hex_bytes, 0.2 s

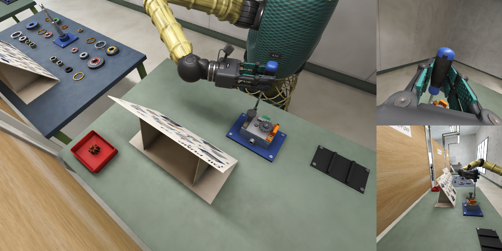R 202 399 401, 98 4 -22, -22 0 -98, 32. Base. Camera 674, -7 85 52, 100 8 0

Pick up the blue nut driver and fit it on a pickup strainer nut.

7D08007FE800800800FFF800800800
